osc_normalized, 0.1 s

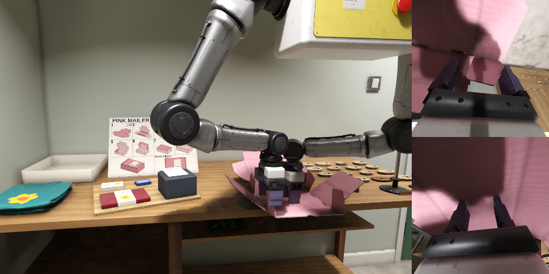R 217 13 15, 0 0 -100, 100 0 0, 50. L 120 127 59, -1 0 -100, -100 -1 1, 81. Base. Camera -626 418 366, 98 -11 -15, -11 -99 1

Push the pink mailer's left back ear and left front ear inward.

[0.000, 0.000, 0.000, 0.000, 0.000, 0.000, -0.07, 0.046, -0.004, 0.033, 0.000, 0.000, 0.000, -0.71, 0.000, 0.000, 0.000]
